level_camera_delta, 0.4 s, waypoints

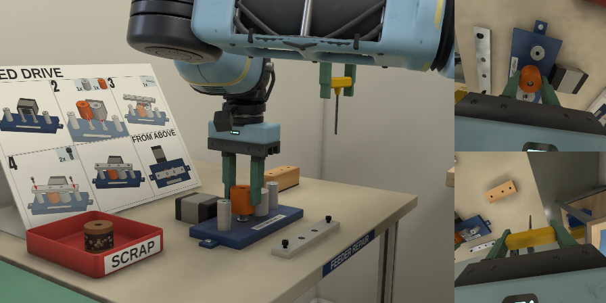R 234 79 1107, 0 100 0, 70 0 72, 79. L 26 229 826, 0 100 0, -81 -1 59, 40. Base. Camera 289, 0 19 98, 100 0 0

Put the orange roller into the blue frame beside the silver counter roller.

R500499500500500500490 L500516500500500500490 B500500500
